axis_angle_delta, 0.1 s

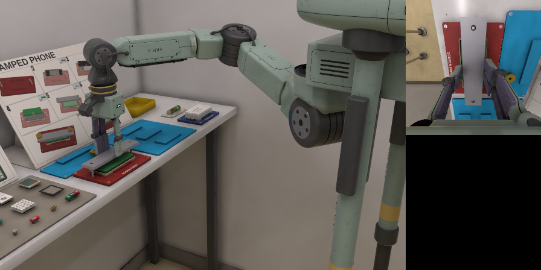R 724 175 880, 0 0 -100, 98 18 0, 40. Base. Camera -131 837 1332, 59 -72 -37, -78 -63 -2

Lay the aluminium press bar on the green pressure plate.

position: 0.0 0.0 -0.5; gripper: 3.1
base: 0.0 0.0 0.0
